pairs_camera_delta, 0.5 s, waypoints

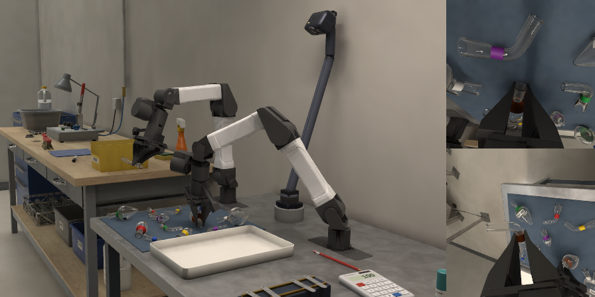R -301 50 1717, -29 95 -13, 66 30 69, 13. L -74 239 1592, -9 89 45, -96 5 -28, 18. Camera 1331, 1 -99 -14

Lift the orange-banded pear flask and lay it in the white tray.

R: position x=+54 y=+18 z=-29 rotation rx=-16.0 ry=-11.3 rz=-2.6 grip=-3 | L: position x=-18 y=-66 z=-36 rotation rx=+9.7 ry=-12.1 rz=+0.3 grip=-4
